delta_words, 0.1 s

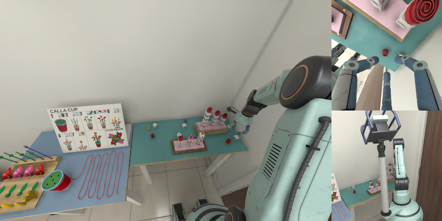R 438 588 400, 0 100 -1, 99 1 17, 42, tips 0 -29 146, 25 14 147, -25 15 147. Base. Camera 1523, 0 72 69, 100 0 0

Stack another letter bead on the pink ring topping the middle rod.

R right 46 down 41 away 7 tipaway 1 cw 3 open 1t500500500i500500500m500500499 B500500500
